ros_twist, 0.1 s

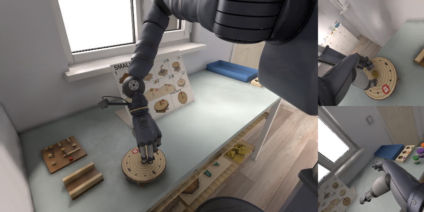R 435 -222 261, 36 88 -30, 92 -39 -3, 96, tips 15 -12 123, 21 106 124, 4 106 125, -13 107 122, -28 104 102. L 124 435 70, -1 0 -100, 96 27 -1, 34, tips 15 -22 125, 24 -71 125, 6 -71 125, -10 -40 66, -21 -39 59. Base. Camera -274 444 497, 84 -13 -52, -15 -99 0

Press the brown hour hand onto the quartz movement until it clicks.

right_twist: {linear: {x: 0.000, y: 0.000, z: 0.000}, angular: {x: 0.00, y: 0.00, z: 0.00}}
right_gripper: {position: 0.096}
right_thumb: {thumb_x: 0.000, thumb_y: 0.000, thumb_z: 0.000}
right_index: {index_x: 0.000, index_y: 0.000, index_z: 0.000}
right_middle: {middle_x: 0.000, middle_y: 0.000, middle_z: 0.000}
right_ring: {ring_x: 0.000, ring_y: 0.000, ring_z: 0.000}
right_little: {little_x: 0.000, little_y: 0.000, little_z: 0.000}
left_twist: {linear: {x: 0.001, y: 0.002, z: 0.071}, angular: {x: 0.00, y: 0.00, z: 0.00}}
left_gripper: {position: 0.034}
left_thumb: {thumb_x: 0.000, thumb_y: 0.000, thumb_z: 0.000}
left_index: {index_x: 0.000, index_y: 0.000, index_z: 0.000}
left_middle: {middle_x: 0.000, middle_y: 0.000, middle_z: 0.000}
left_ring: {ring_x: 0.000, ring_y: 0.000, ring_z: 0.000}
left_little: {little_x: 0.000, little_y: 0.000, little_z: 0.000}
cmd_vel: {linear: {x: 0.000, y: 0.000}, angular: {z: 0.00}}
